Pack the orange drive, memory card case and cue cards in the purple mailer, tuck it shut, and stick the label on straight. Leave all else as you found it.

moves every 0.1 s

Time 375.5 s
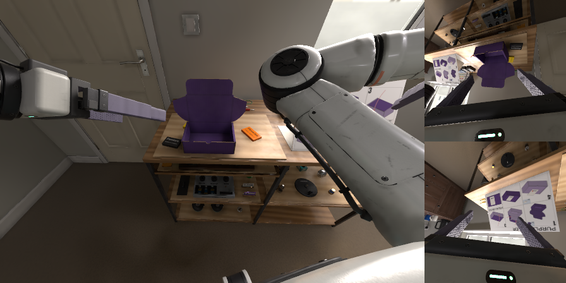C543 R632544322549567556424501565128e532522310 L459545320540562568408524532128e381554251 E485542

hold
R500498500 L500498500
R500492500e500492500 L500492500e500492500
R500485500e500484500 L500484500e500484500
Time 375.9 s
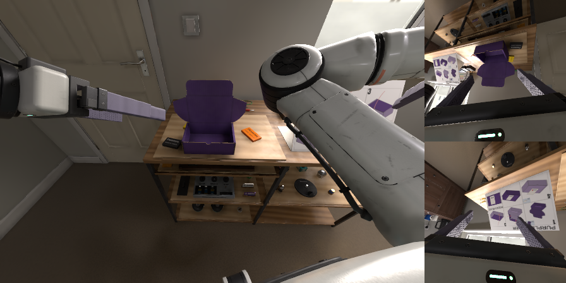C543 R632543322549567556424501565128e532522310 L459545320540561568408524532128e381555251 E485542

R500478500e500479500 L500478500e500479500
R500474500e501476500 L500475500e501476502
R500475500e501476500 L500475500e501476502
R500478500e500477500 L500477500e500477501
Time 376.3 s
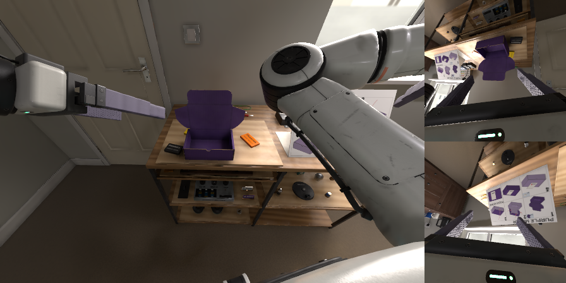C543 R632542322549567556424501565128e532522310 L458543320540561568408524532128e381554252 E485542

R500478500e500478500 L500478500e500478500
R500478500e500478500 L500479500e500478500
R500480500e500479500 L500480500e500479499
R500480500e500479500 L500480500e500479499
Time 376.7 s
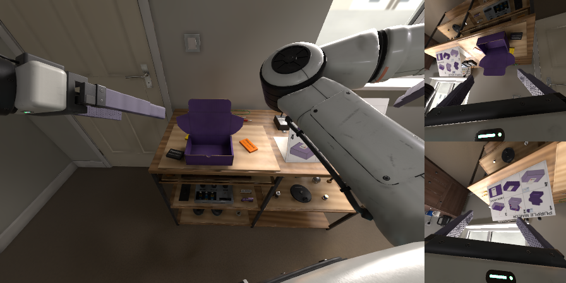C543 R632542322549567556424501565128e532522310 L459544320540562568408524532128e381554252 E485542

R500480500e500479500 L500480500e500479499
R500484500e499482500 L500484500e499482497
R500491500e499489500 L500491500e500489498
hold
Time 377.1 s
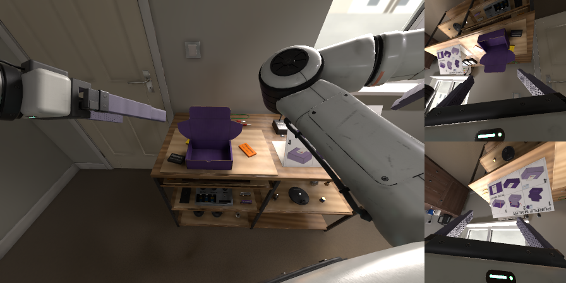C543 R632544322549567556424501565128e532522310 L459545320540562568408524532128e381554251 E485542

hold
hold
hold
hold
B503500498
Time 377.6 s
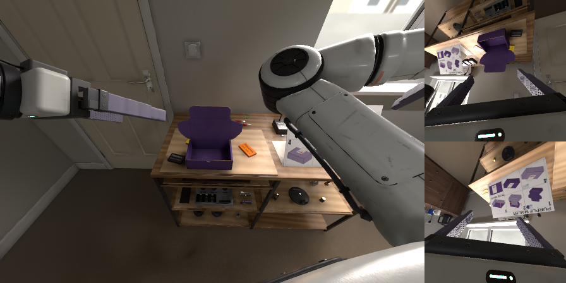C543 R632544322549567556424501565128e532522310 L459545320540562568408524532128e381554251 E485542

B513500491
B526500480
L500502503 B540499470
R500501502 B550498463
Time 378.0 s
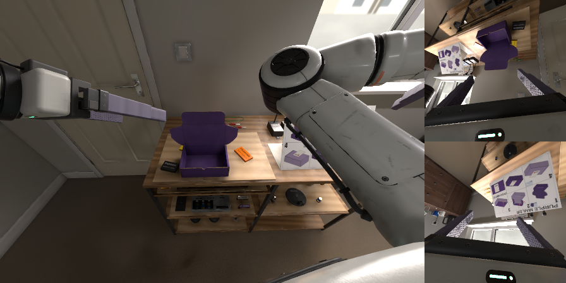C543 R632544322549567556424501565128e532522308 L459545320540561568408524532128e381554247 E485542

R501501501 L501501502 B557498459
B560498456
B560497455
R500500500 B557497457
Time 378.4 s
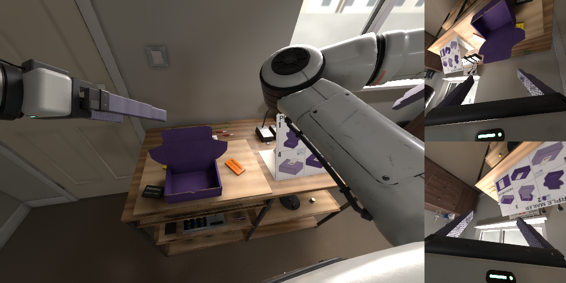C543 R632544321549567556424501565128e532521307 L459545321540562568408524532128e382554246 E485542

B550498462
B541499470
B529499479
R500499499 B515500489
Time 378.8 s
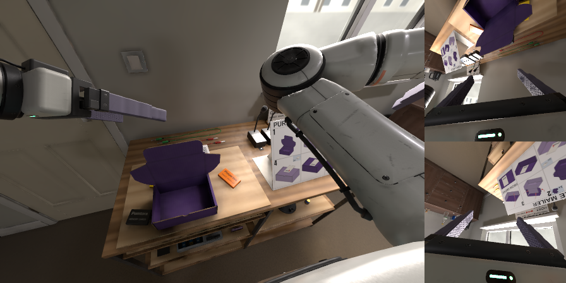C543 R632544321549567556424502565128e532521309 L459545320540562568409524532128e381554250 E485543

R500499499 L500498497
hold
hold
R500501501 L500501501
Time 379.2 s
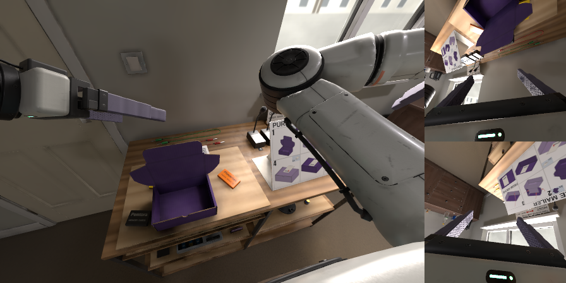C543 R632544322549567556424501565128e532522311 L459545320540561568408524532128e381554252 E485542

hold
hold
hold
E508502
E528509
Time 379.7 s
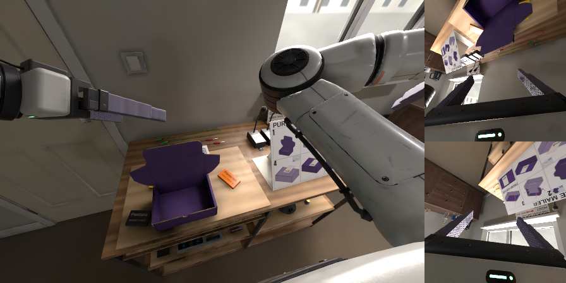C543 R632544321549567556424501565128e533522310 L459545321541561568409524533128e381554252 E486543

E550516
E559518
E547514
hold
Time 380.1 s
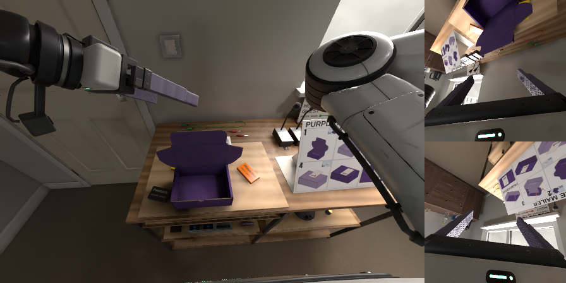C547 R649542291560567544440501580128e549520302 L480544328554561557418524551128e389553278 E498546

hold
hold
hold
hold
hold
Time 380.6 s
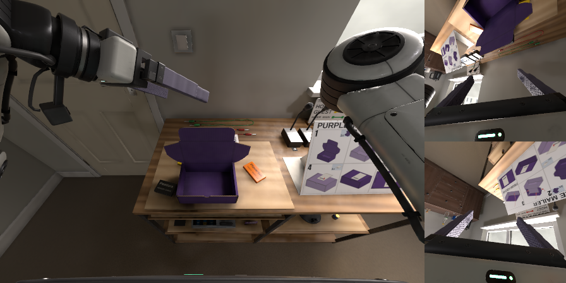C547 R651542286562567542443501582128e552520300 L483543329556561555420524555128e391553282 E500547

R514501508495504493460 L507512492492504492460
R529501516489508485460 L515524483484509483460
R539498522483510476460 L518525477478510474460
R546490524479510468500 L518517472474509467500
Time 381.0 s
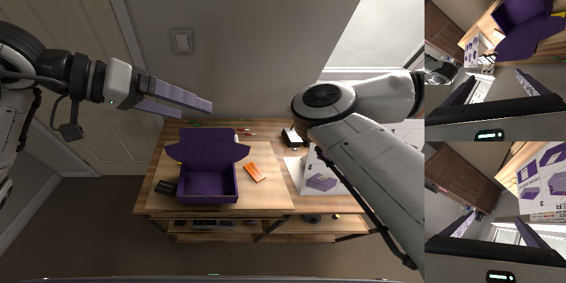C547 R664542292581554521457531585107e548537301 L490552321579552532439560552107e388564275 E500547

R543477524479508462460 L515504473472506464460
R533465524479505458460 L509491479472502463500e504545461
R519455528480502456462 L501480487472499463500e509542462
R505449533482498457500 L493474495472497464500e512537463
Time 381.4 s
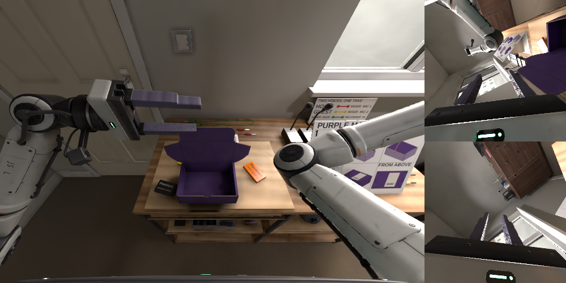C547 R676526304600501506495571570040e549568295 L492546313598511517486597518078e389584257 E500547

R491448537483495460500 L485470504472495464500e515533466
R480451540484494462500 L479468511471494464500e517529468
R470456541485493465500 L472468519471493465500e518524471
R463463542486491467500 L465471524471492466500e516519474
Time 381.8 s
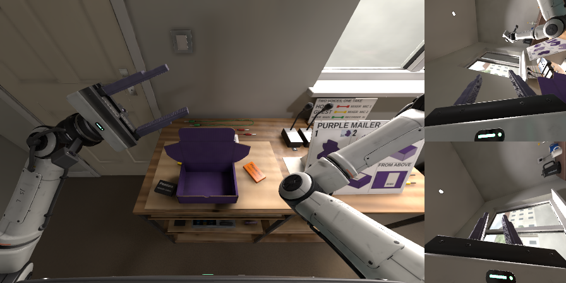C547 R667506321586452520531578554040e555584285 L481533319590469531539589477078e396597243 E500547

R458470542487490470500 L459476529470492466500
R455476541488490472500 L456482533470492465500
R452483540488490473500 L453490536470493466500
R449489538488490474500 L451498537469493467500
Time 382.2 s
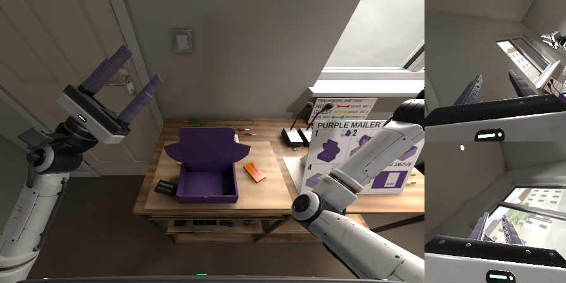C547 R647496338556428542555569546040e564594276 L461526334562450560578540452078e397600234 E500547

R447495536488489476500 L453508539468493468500
R446500535488489477500e542514471 L457517539466493469500
R446507533487489477500e543510471 L466531538463493474500
R446512530487489478500e540504475 L475544534462494481500
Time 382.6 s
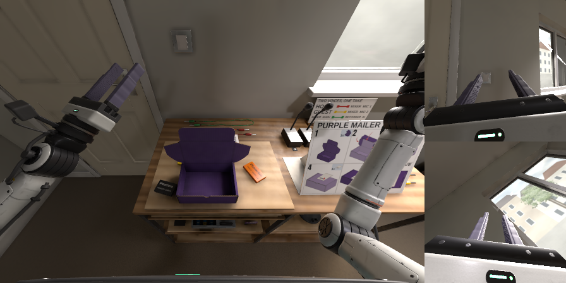C547 R623497353521424562570556544040e579599265 L445537350537469588587478456078e378582233 E500547

R447516527487488479500e538500477 L485553525463495491500
R448520524487488480500e538496479 L492556516464497499500
R449524521487489480500e537492480 L494556505467499507500
R450528519487489481500e536489482 L494554496470501513500
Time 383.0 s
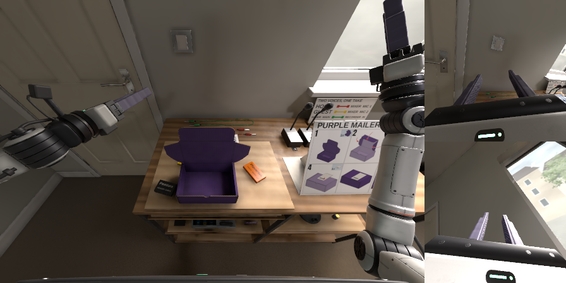C547 R600507363488437577577543547040e594598256 L441560356532516593589463476078e366555239 E500547

R452533516486489482500e535486484 L492552486472504517500
R454537513486489481500e534483485 L488550479472505520500
R455540508485489481500e533480487 L481547471472506522500
R457545506483489481500e532477488 L475543465473508524500
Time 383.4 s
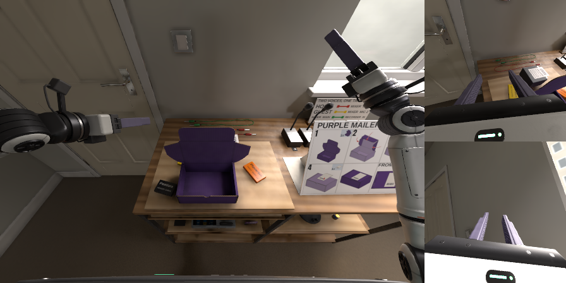C547 R580524368461462584579532552040e609591250 L433581346526561575597483481078e365545240 E500547

R460549502482489481500e530474490 L473534464476508522500
R464551498482490481500e527473493 L474524468480507518500
R468555493480491481500 L482517475486511512500
R473557489479492481500 L492513482492517505500
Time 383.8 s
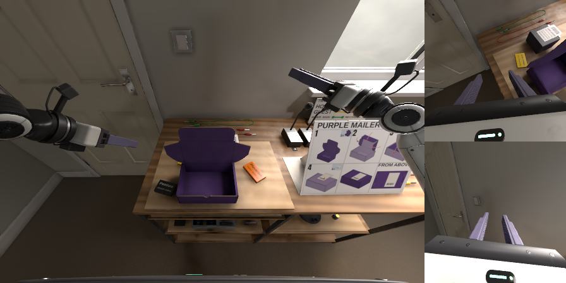C547 R565547367443500582580525555040e621580246 L424591333519582553595499467078e364543239 E500547

R479558483478493481500 L501515483496524500500
R485559479477494480500 L509520480496529499500
R492557474476497479500 L516524479497532500500
R500555469475501479500 L522527480498533501500
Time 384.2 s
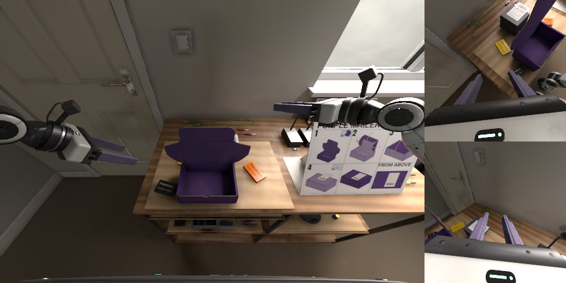C547 R559573357446545571583519552040e628569246 L429600325539585536572496430078e363541235 E500547

R507550462475505478500 L527528482498534501500
R514544457475510477500 L529528484499534501500
R516531457480514480500 L530528486500533502500
R514517462487515483500 L530526488501533502500
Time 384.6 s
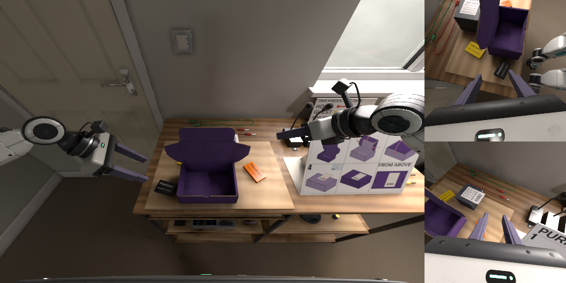C547 R565589339476578558594505533040e630562248 L442613318550586511529496404078e367550245 E500547

R509508475493511489500 L527524490502533502500
R503503490 L522524492502532501500
L515521494502529501500
R499500500 L508517495502524500500
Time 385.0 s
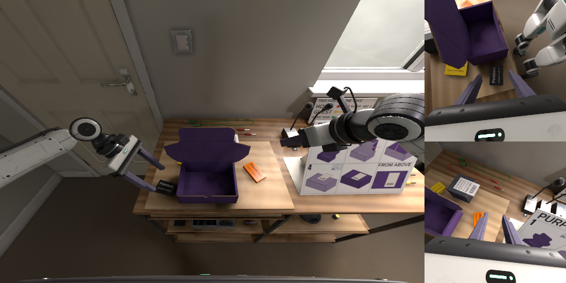C547 R567590334485582556597500526040e629562250 L450622314549586490483499401078e374561257 E500547

L502511497502515500500
L500504499501506500500
hold
hold
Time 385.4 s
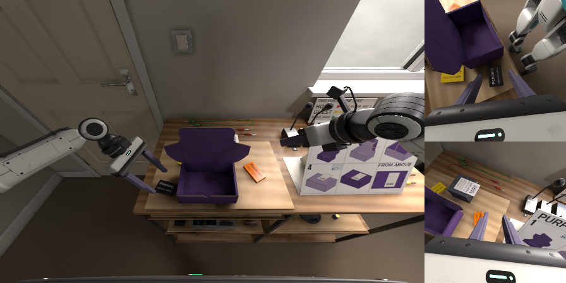C547 R567590334485582556597500526040e629562250 L450624314549586486474500404078e376563260 E500547

L504512500
L507524499501500501500
L508527498
L506522499
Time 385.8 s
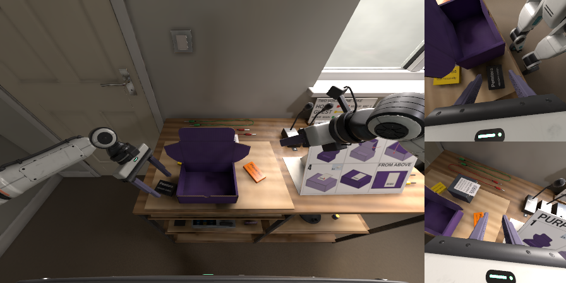C547 R567590334485582556597500526040e629562250 L453633313548587487473500404078e378566260 E500547

L505518500500499500500
L504515500
L502509499
hold
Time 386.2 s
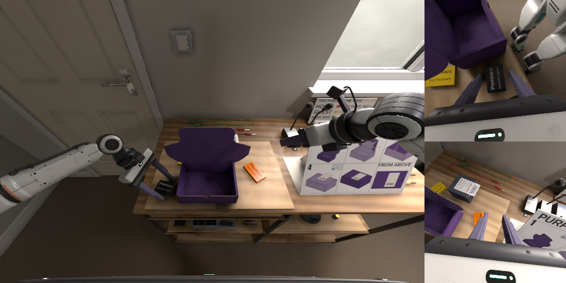C547 R567590334485582556597500526040e629562250 L454638313548587487474500403078e380569261 E500547

hold
L500500500500500500466
hold
hold
hold
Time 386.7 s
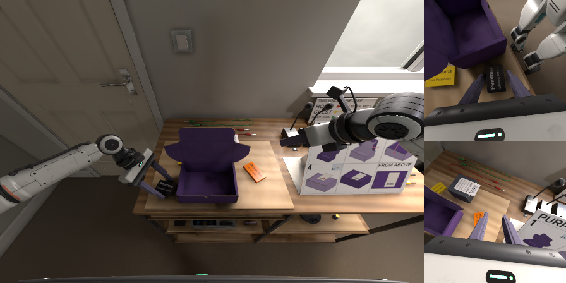C547 R567590334485582556597500526040e629562250 L454639313548587487474500403055e380569261 E500547

hold
hold
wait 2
R493513497498496499540 L497486501500499501490e495490500
R485527494496491498540 L494471502500495501500
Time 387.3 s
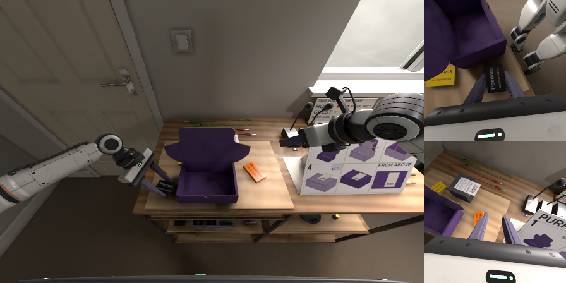C547 R566591334485582555596500527040e629562250 L454638313548587487474500403051e379567261 E500547

R479537491495488498540 L493462502498485504500
R476543488495487498540 L495460500496475507500
R475546491496488498540 L501461498495470507500
R475545495497489499522 L508464495495469505500
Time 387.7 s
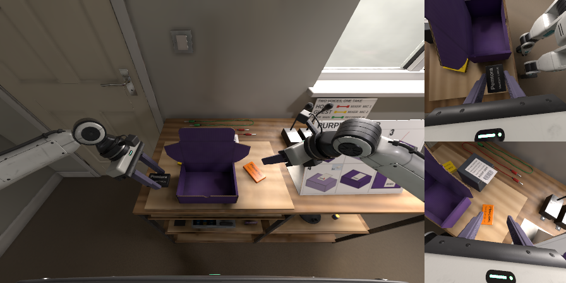C547 R557608330478586546590499544069e625570251 L452622314543590497502496400051e374559258 E500547

R479539500 L517470494495469503500
R484531503500498501500 L524475493496469502500
R490517503 L531482494497469500500
L537488496499469499500
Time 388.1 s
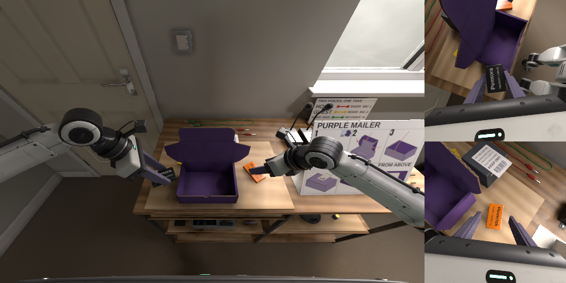C547 R548624330475587542586500551081e621577252 L460609311536592511547492412051e376558262 E500547

L541495499500469499500
L544501503501469499500
R501500500 L544508508503468499500
L542513511505468500500
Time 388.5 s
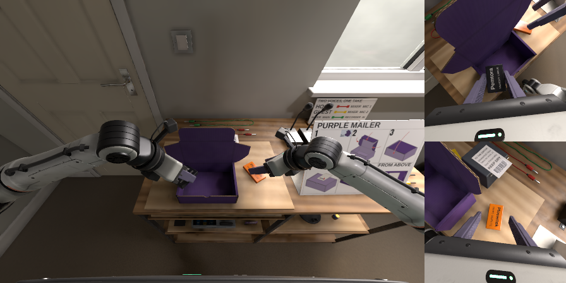C547 R548624331475587543586500551081e621577252 L481609312526592530585493448051e392567277 E500547

L537517514507468501500e561523530
L532518514508469501500
L523514511507473501500
L513511506506479502500
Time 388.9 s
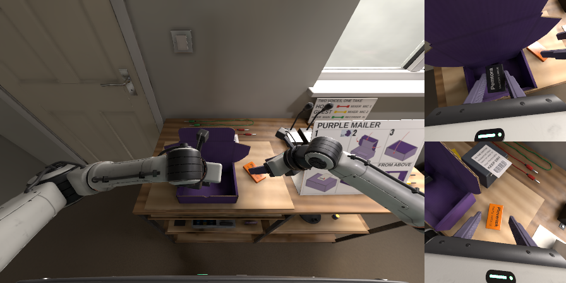C547 R548624331475587543586500551081e620577252 L494616317506588547599498490051e417577287 E500547

L506506503504489502500
hold
hold
L499500500499500499500
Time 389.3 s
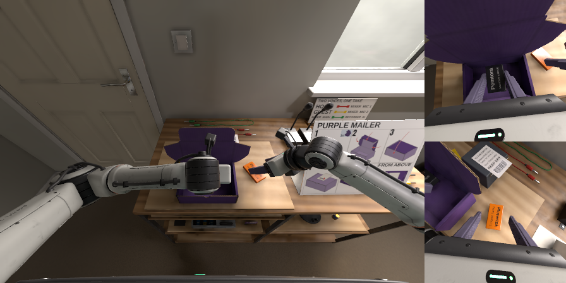C547 R548624331475587543586500551081e621577252 L496617318500586551600500500051e423578287 E500547

hold
L500500499500500500500
hold
R499502500 L500503500
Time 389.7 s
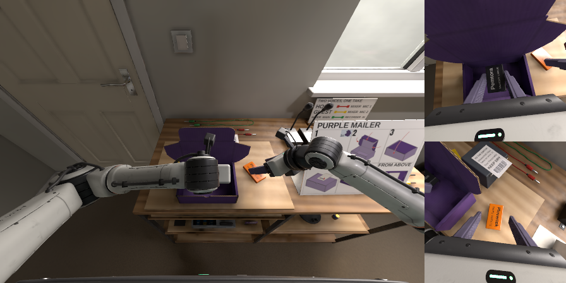C547 R548624331475587543586500551081e621577252 L496617318500586550600500500051e423578287 E500547

R498512504 L500516502
R496523507 L500530503500499501500
R496526507501500501500 L500536503e497510492
R497523506 L500535502e496508493
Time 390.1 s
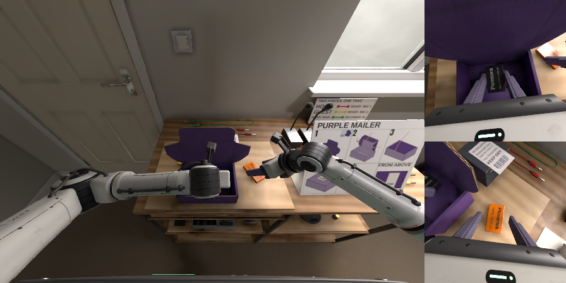C547 R547631332475587542586500551081e618580252 L496626319499586550600501501051e422582285 E500547

R497518505 L500529501
R497515503 L499521501
R499509502 L499510500
L500503500
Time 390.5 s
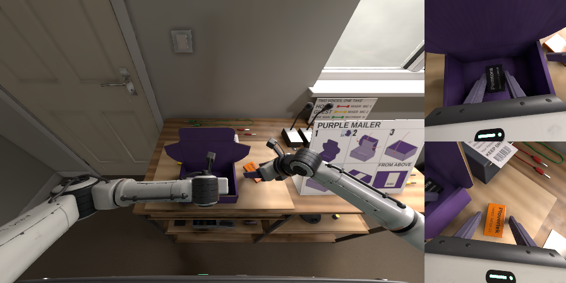C547 R546638334474586543586500551081e616583252 L496637319499586550600501501051e421584282 E500547

hold
R500499500500501500467 L500499500500500500523
hold
hold
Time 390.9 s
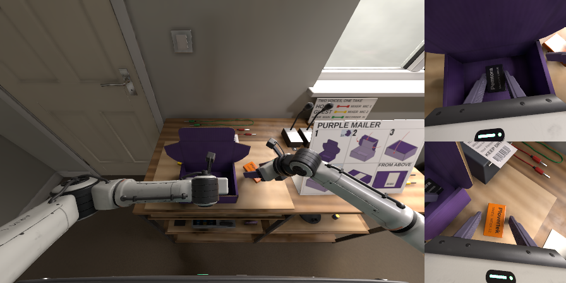C547 R546638335474586543587500550081e616583252 L496637319499586550600500501051e421584282 E500547

hold
hold
hold
hold
hold
hold
R500500500500500500490
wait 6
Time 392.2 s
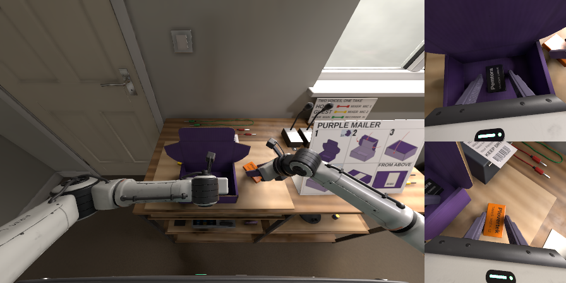C547 R546638335475586543587500550054e616583252 L496637319499586550600500501074e421584282 E500547

L501486497
R500498499 L501469493
R502486496 L501455490e506487512
R504473490498501500500 L500448490500501500500e507483514
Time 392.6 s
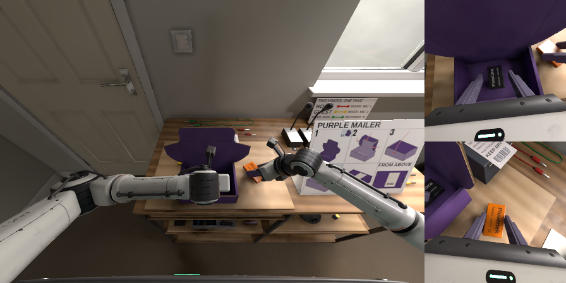C547 R546636334475586544587500550054e617582252 L496625317500586550600500501074e422581285 E500547

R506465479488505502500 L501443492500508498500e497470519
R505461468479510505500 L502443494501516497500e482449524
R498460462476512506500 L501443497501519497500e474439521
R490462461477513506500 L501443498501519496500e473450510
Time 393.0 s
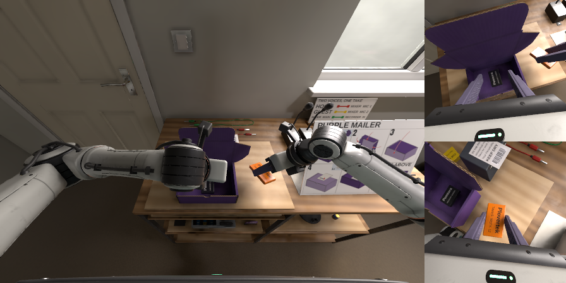C547 R548620322473593525592516537054e619576256 L497601314513585551598497481074e417562294 E500547

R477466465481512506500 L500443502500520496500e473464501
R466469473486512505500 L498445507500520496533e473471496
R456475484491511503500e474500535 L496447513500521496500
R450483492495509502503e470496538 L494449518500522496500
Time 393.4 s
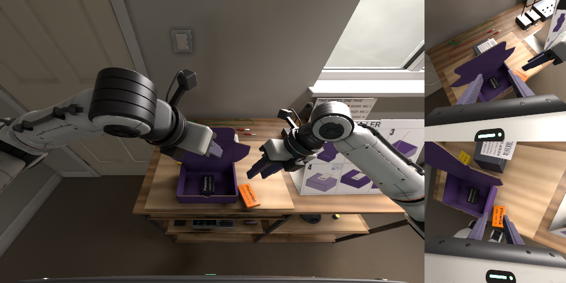C547 R534606310470595510595529515044e611576268 L496576317533584544587491452074e404548293 E500547

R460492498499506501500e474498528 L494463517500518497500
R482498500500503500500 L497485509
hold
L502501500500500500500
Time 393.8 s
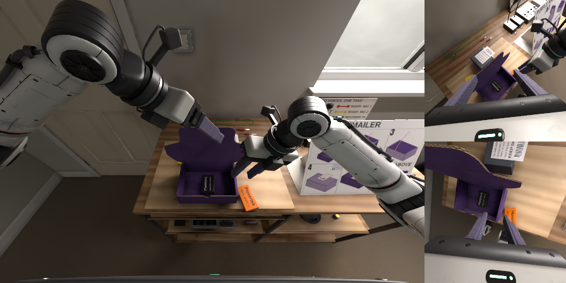C547 R524604309471595511595529509047e604575275 L494566321541583538578489439107e400545290 E500547

hold
hold
R503505499502492500540 L500500500
R507511498504483501540
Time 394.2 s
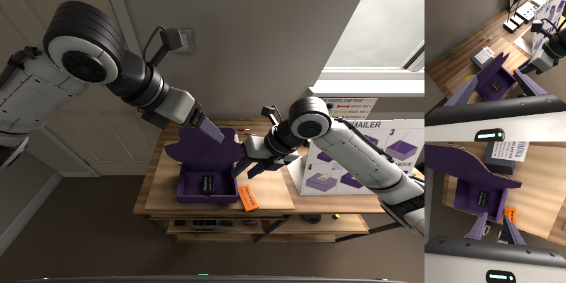C547 R525605309470595510595529514047e606575274 L494567321542583538578489439107e400545290 E500547

R510514498506475501540
R511515498508471502540
R510514497508470502540
R509512497508470502540
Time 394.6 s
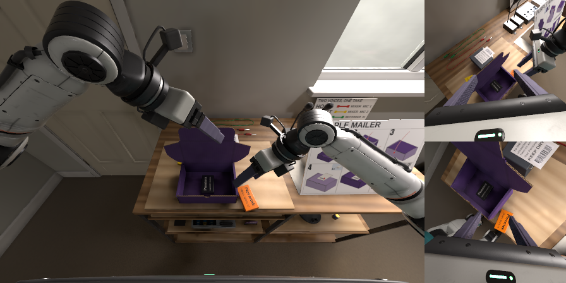C547 R529611308464593506580528553088e613575267 L494566321542583538578489439107e400545290 E500547

R508511498508470503533
R508511498509470503500
R508509498509470503500
R507509497509470503500
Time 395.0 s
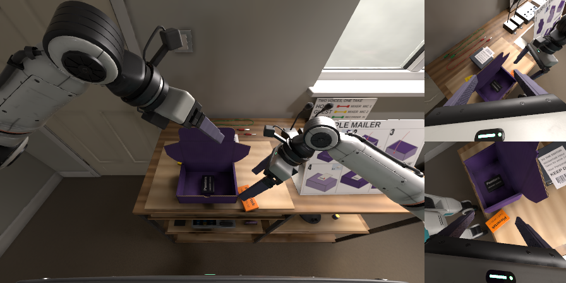C547 R532616307458591500547521586121e618574262 L494567321542583538578489439107e400545290 E500547

R507510497509470504500
R506510498509470505500
R506511498509470505500
R505511497509471505500
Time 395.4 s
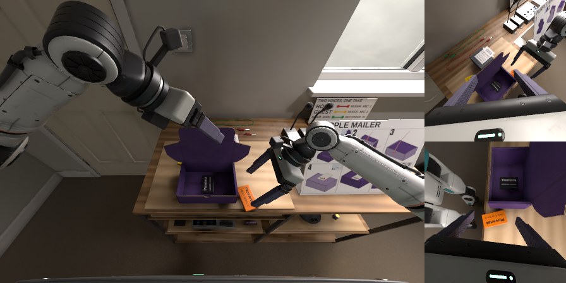C547 R535619306454588493508512599121e619573260 L494567321542583538578489439107e400545290 E500547

R503510497509475505500
R502509498507480504500
R502506499504489502500
R500502500501496500500
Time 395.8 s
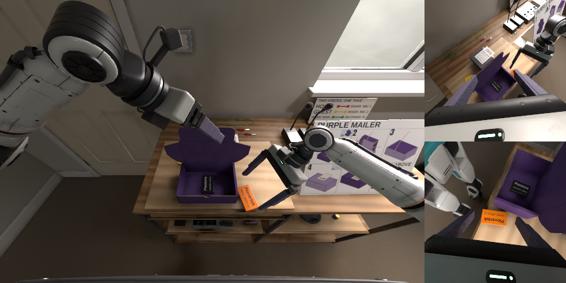C547 R536624305452586486473500596121e619574259 L494567321541583538578489439107e400545290 E500547

R500500500
hold
R500502499
R498512499
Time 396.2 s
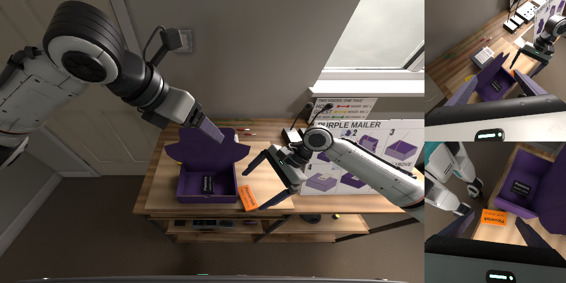C547 R536624305452587486472500596121e619574259 L494567321542583538578489439107e400545290 E500547

R495523498500501500500
R493526498
R494522498
R496518498
